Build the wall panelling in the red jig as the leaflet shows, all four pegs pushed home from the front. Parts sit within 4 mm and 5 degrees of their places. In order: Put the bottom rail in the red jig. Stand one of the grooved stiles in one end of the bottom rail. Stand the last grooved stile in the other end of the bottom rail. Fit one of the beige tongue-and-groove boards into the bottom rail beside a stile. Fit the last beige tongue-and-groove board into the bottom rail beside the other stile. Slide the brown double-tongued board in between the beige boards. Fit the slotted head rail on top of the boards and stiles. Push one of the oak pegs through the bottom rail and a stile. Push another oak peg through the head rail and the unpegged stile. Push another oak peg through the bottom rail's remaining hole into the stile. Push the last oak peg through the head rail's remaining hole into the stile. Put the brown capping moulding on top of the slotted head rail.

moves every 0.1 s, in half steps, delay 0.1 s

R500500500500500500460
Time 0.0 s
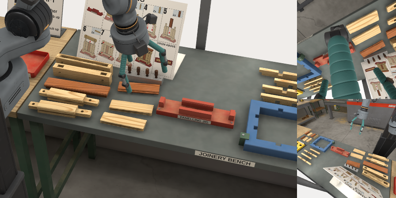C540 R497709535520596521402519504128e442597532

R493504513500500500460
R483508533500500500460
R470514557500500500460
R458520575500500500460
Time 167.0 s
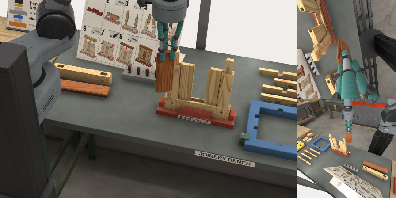C540 R518700551500600500522500402022e466599543

R577436491498538498500
R580440508500538498500
R580448527500536498500
R574462546500532498500
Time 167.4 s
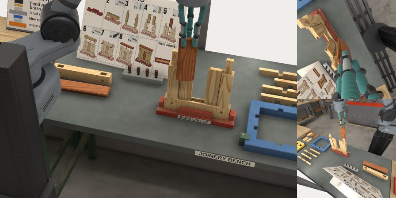C540 R535686551500600500493500400022e476602540

R561480561500526498500
R541494559500518498500
R523500546502510498500
R509502524
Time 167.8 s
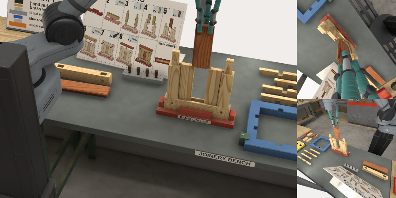C540 R547682563500600499475499403022e490612546

hold
hold
hold
hold
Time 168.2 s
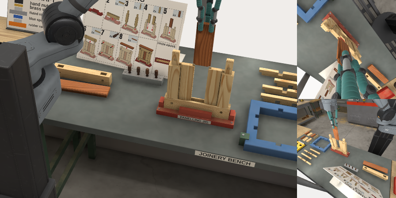C540 R547682564501600500475500403022e490613546

R502504502
R504508503498502500500
R502512502
R500512500500500500500
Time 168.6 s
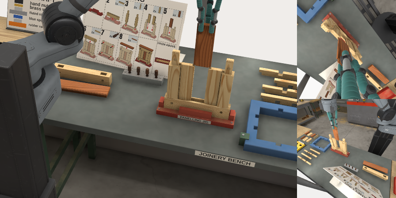C540 R547684564501600499474499403022e491613547

R500510500
R500510498
R500508500
hold
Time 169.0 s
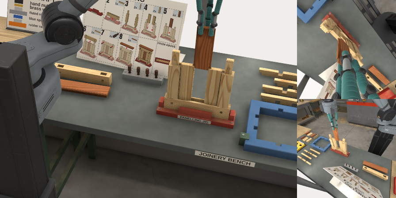C540 R547686564501600499475500403022e490614547

hold
hold
R500518500
R500536500
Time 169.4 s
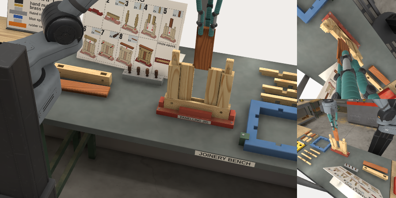C540 R547687564501600499475500403022e490614547

R500548500
R498550500
R498552498
R498550500
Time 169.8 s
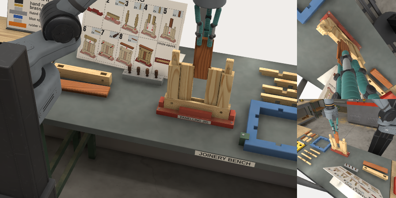C540 R547697564501600499475500403022e490615548

R500550500
R500550500
R500550500
R498552498
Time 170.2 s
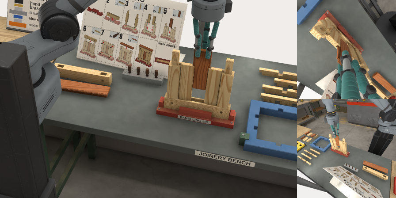C540 R547709564501600499475499403022e492618549

R498550500
R500550500
R500544500
R500534500
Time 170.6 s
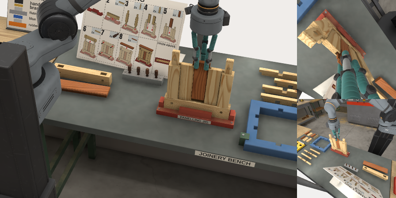C540 R547720564501600499475499403022e494622551

R500518500
hold
hold
R500500500500500500510
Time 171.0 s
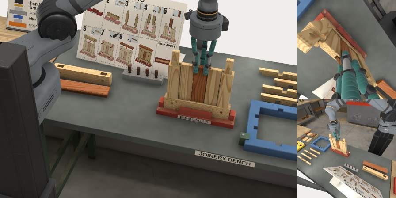C540 R547724564501600499475500403022e495624551

hold
hold
hold
hold
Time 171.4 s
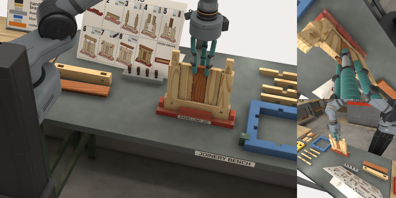C540 R547724564501600499475500403032e495624551

hold
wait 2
R500476500
R498450502500498500521
R491426502498488498500
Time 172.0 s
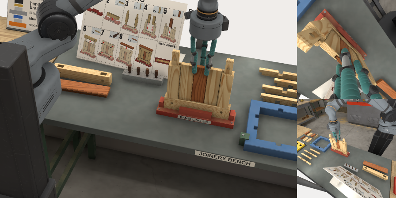C540 R547720564501600500475500403032e493621551

R484412507497478493500
R466412517494466491500
R448424526492456488500
R434442531490452488500
